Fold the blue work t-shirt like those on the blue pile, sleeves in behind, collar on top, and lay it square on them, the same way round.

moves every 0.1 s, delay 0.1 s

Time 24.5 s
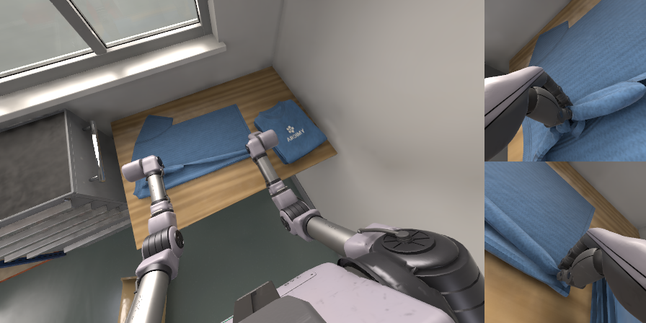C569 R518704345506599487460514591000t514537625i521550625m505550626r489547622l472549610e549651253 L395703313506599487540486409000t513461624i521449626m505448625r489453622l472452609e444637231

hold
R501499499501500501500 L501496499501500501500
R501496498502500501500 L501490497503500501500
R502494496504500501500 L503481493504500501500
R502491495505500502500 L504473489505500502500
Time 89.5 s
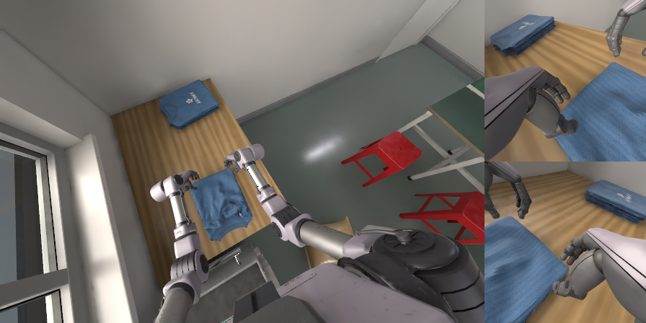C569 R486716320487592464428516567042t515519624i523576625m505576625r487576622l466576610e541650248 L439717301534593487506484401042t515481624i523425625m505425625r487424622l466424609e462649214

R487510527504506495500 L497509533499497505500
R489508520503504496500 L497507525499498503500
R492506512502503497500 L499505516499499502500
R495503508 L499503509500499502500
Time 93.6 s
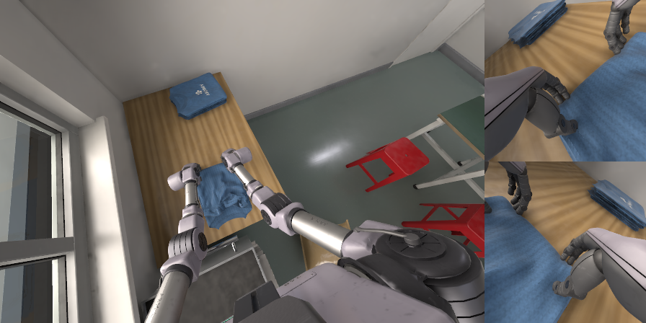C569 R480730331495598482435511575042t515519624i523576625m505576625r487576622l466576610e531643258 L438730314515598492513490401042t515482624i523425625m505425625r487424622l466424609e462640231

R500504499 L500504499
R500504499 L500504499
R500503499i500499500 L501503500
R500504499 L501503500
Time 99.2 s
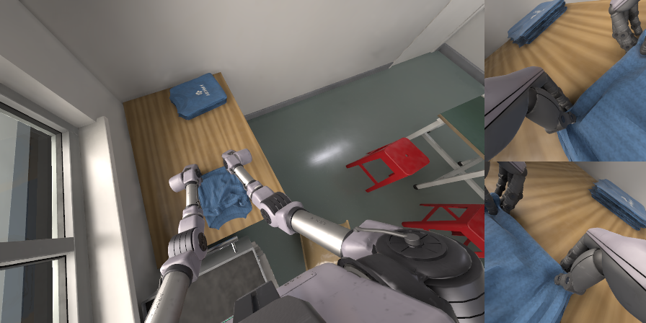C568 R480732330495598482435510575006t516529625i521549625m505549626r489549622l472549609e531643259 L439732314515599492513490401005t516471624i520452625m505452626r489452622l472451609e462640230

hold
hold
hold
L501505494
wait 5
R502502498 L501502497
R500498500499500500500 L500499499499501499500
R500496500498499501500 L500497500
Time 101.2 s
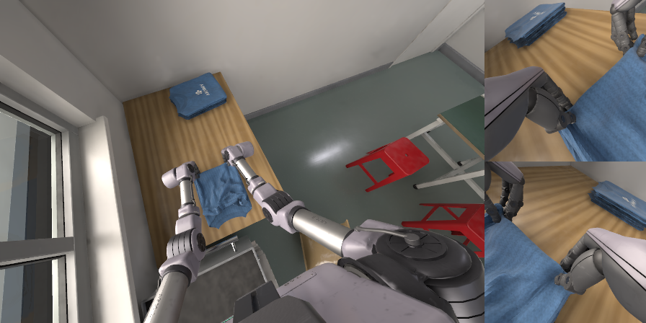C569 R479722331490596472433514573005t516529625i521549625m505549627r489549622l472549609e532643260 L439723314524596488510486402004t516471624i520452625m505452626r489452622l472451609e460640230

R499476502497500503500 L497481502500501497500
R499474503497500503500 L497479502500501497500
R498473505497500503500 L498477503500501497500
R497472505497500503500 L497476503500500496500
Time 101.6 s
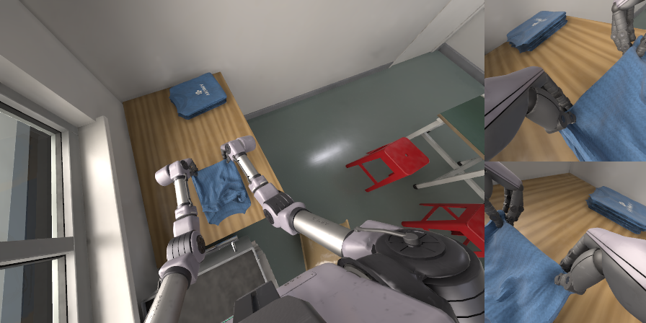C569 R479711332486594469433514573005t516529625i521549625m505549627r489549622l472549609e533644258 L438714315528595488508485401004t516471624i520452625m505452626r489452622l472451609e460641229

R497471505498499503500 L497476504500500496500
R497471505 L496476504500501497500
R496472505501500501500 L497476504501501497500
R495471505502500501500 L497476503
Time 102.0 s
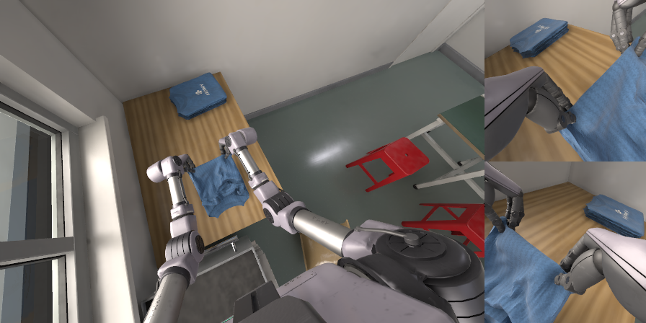C569 R477699334483593467432513572005t516529625i521549625m505549627r489549622l472549609e533644259 L437704316532594488507485401004t516471624i520452625m505452626r489452622l472451609e459641229

R495471505502499501500 L496477503501499500500
R496471507502499501500 L496476504
R495471508502499501500 L496475505501499500500
R494472507502499501500 L496476505501500500500
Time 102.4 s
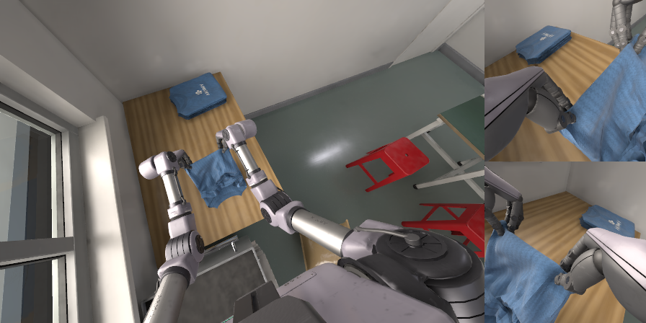C569 R475687336482594470431509572005t516529625i521549625m505549627r489549622l472549609e531643259 L435693318533594490508487401004t516471624i520452625m505452626r489452622l472451609e459641229

R493472508502499501500 L496476505501500501500
R493474508502500501500 L496476505502499501500
R493475509503500502500 L496477506
R492477510503499501500 L494477506501500500500
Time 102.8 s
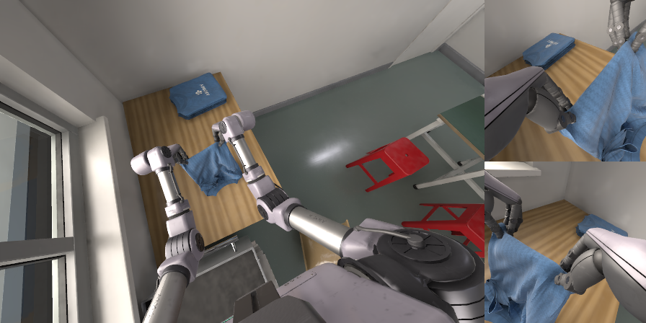C569 R472675340480594474431505572005t516529625i521549625m505549627r489549622l472549609e528640262 L434683320532594493509490401004t516471624i521452625m505452626r489452622l472451609e459640230

R492479511504499500500 L494478507501500500500
R490478513506500500500 L494478507501499500500
R488479513507500501500 L494480506501499501500
R486479516507500501500 L493480508502499501500
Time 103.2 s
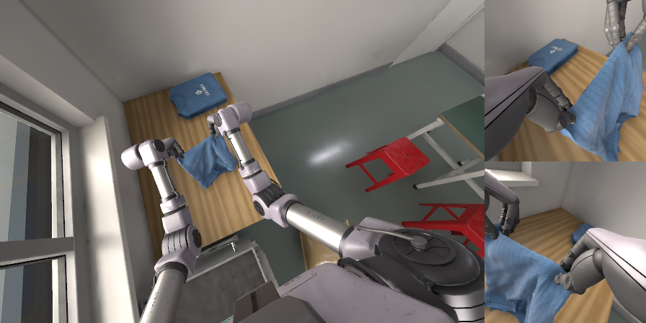C569 R468666345480596481430500572005t516529625i521549625m505550627r489549622l472549609e524637265 L431673323532595495510491401004t516471624i521452625m505452626r489452622l472451609e458638233

R485480518507500500500 L492480509502498502500
R485482519507500500500 L491479510502497502500
R484484519507499500500m500486492 L490480511501496502500
R484487519508499500500 L489481512501496502500
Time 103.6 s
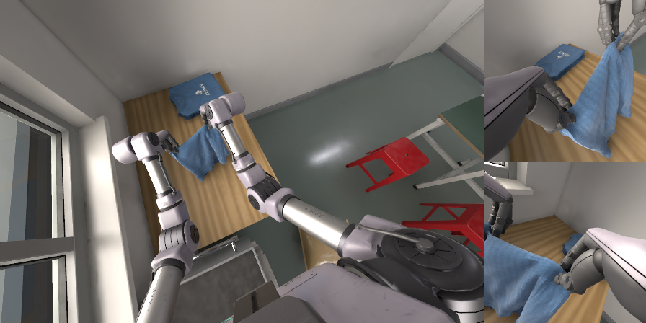C569 R461658353479597490430492571005t516530625i521550625m505550627r489549622l472549609e520632269 L427665327529596499514495401004t516471624i521451625m505451626r489451622l472451609e456635236

R484489520508500500500 L488481513502497503500
R484491519508501500500 L488483513502497503500
R484493519508501500500 L488486514502496502500
R483494519508500500500 L487487515502495502500
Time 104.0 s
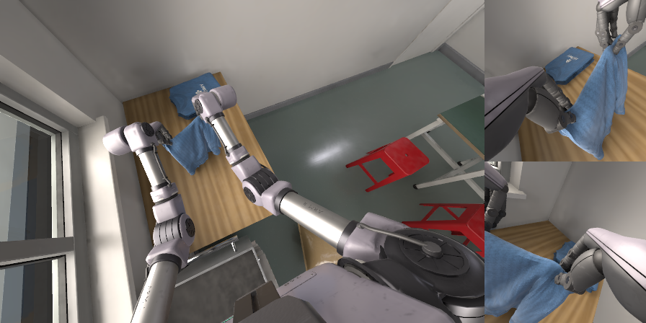C569 R454653362480598502430484569005t516530624i521550625m505550627r489549622l472549609e516625274 L422657333526597503519497402004t516471624i521451625m505451626r489451622l472451609e453631241

R483494519509500501500 L487489514502495503500
R484495518508501501500 L488491514502493504500
R486497517507501500500 L488493513502492504500
R486497517507501500500 L489494513502492503500
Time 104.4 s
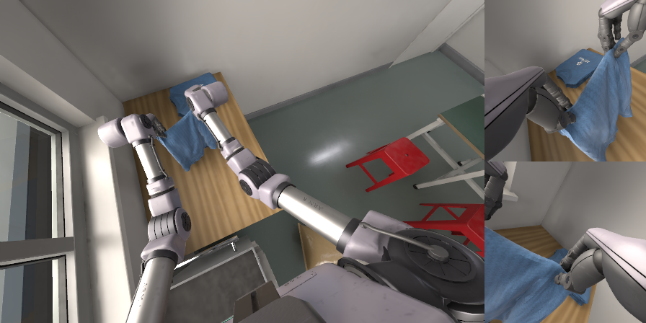C569 R447651370479597513430476568005t516530624i521550625m505550627r489549622l472549609e513619278 L417653340521598507528501404004t516470624i521451625m505451626r489451622l472451609e451626245

R487497515507501501500 L490495513502493503500r500502499
R488498513506500501500 L492497511502493503500
R489499512505500500500 L492497510502494503500
R491499511504501500500 L493497509501495502500
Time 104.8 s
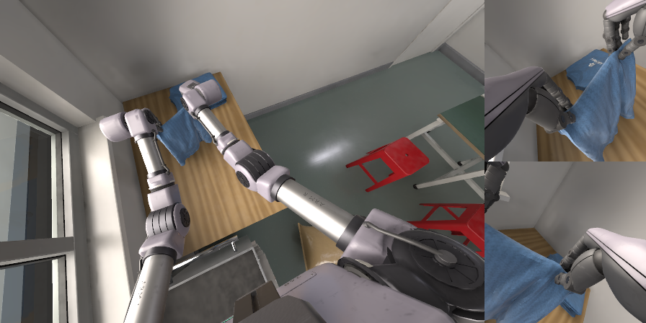C569 R441650377479595521431470565005t516530624i521550625m505550627r489549622l472549609e511611282 L412651345516598512538505408004t516470624i521451625m505451627r489451623l472451609e451623248

R492499509504501500500 L493498507501496502500
R494500507503500500500 L495499506501497501500
R495500506502500500500 L496500504501497501500
R497500505 L497499503
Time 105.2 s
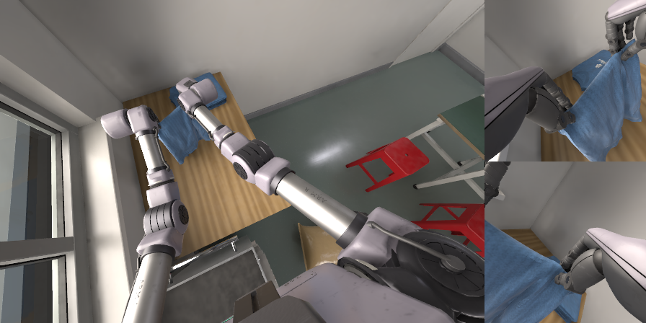C569 R438650380479594526431467564005t516530624i521550625m505550627r489549622l472549609e509603286 L410650348513598514543507410004t515470624i521451625m505451627r489451623l472451609e451621249

R498499503501500500500 L498499502500499501500
R500500501
hold
hold
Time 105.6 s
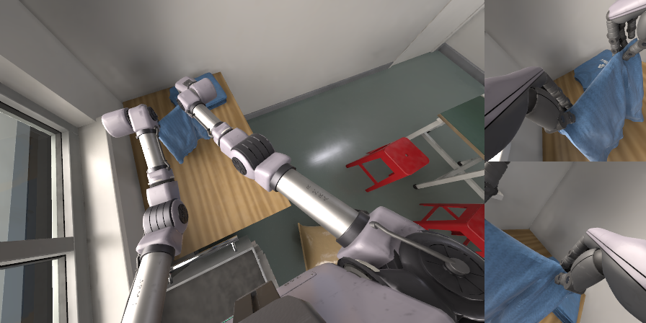C569 R437650381479594527431467564005t516530624i521550625m505550627r489549622l472549609e509599288 L409650349512598515544508411004t515470624i521451625m505451627r489451623l472451609e451620250

hold
L500500500
hold
hold
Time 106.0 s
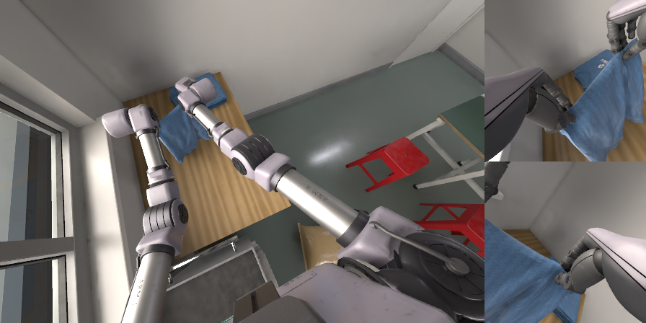C569 R437650381479594527431467564005t516530624i521550625m505550627r489549622l472549609e509599288 L409650349512598515544508411004t515470624i521451625m505451627r489451623l472451609e451620250

hold
hold
hold
hold
hold
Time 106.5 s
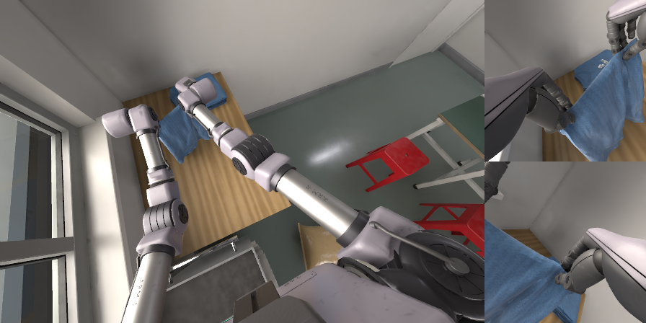C569 R438650381479594527431467564005t516530624i521550625m505550627r489549622l472549609e509599288 L409650349512598515544508411004t515470624i521451625m505451627r489451623l472451609e451620250

hold
hold
hold
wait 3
B502497503
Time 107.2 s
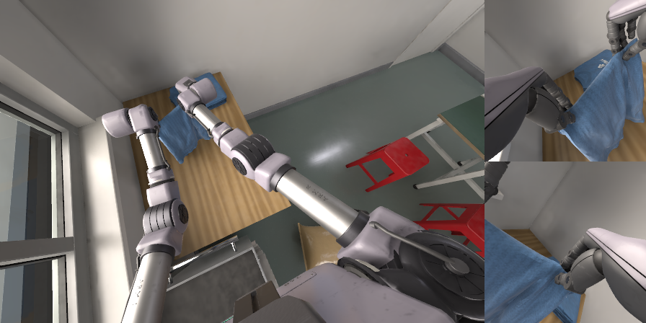C569 R438650381479594527431467564005t516530624i521550625m505550627r489549622l472549609e509599288 L409650349512598515544508411004t515470624i521451625m505451627r489451623l472451609e451620250

B505490510
B509480518
B513471527
B517463534
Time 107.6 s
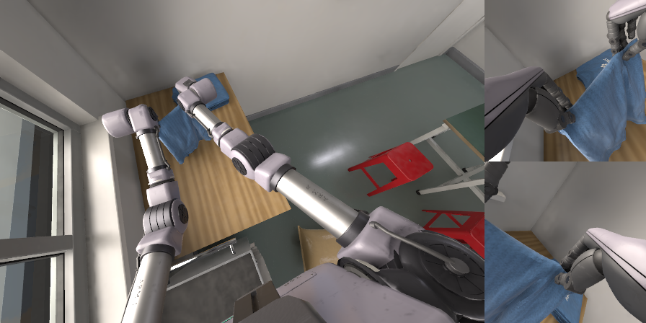C569 R437650381479594527431467564005t516530624i521550625m505550627r489549622l472549609e508599287 L409650349512598515544508411004t515470624i521451625m505451627r489451623l472451609e450620249

B520457541
B523451546
B526445552
B528443555
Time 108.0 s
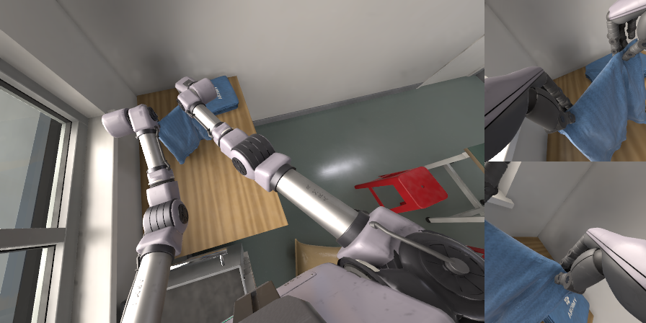C569 R437650381479594526431467564005t516530624i521550625m505550627r489549622l472549609e508599286 L409650349512598515544508411004t515470624i521451625m505451627r489451623l472451609e450620249

B530440558
B530439559
B530439559
B530440558
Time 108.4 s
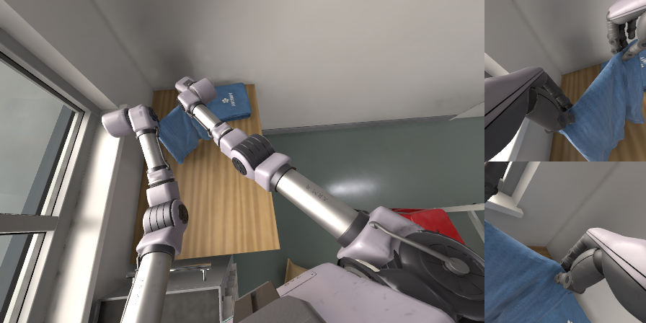C569 R438650382479594527431467564005t517530624i521550625m505550627r489548622l472549609e508599285 L409650349512598515544508411004t515470624i521452625m505451627r489451623l472451609e449620249

Lt505460482 B529441556
B527444553
B525448549
B522455543
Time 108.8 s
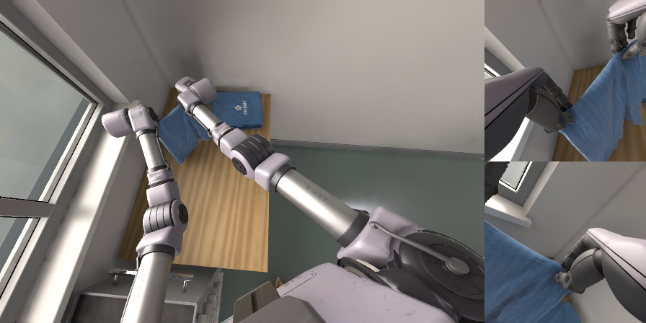C568 R438650382479594527431467564005t518530624i521550626m505550627r489548622l472549609e508599286 L409650349512598515544508411004t514470624i521452625m505451627r489450623l472451609e450620249

B518461537
Lt506460481 B514469530
B510477522
B506486514
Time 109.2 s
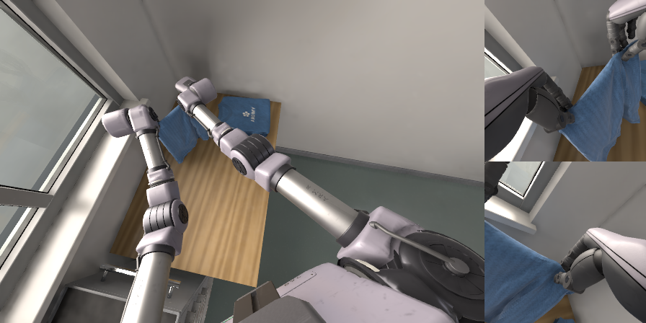C568 R438650382479594527431467564004t518530625i521550626m505550627r489548622l472549609e508599287 L409650349512598515544508411004t514470624i521452625m505451627r489450623l472451609e450620249

B503494506
B501496502
B502492503
B503485507
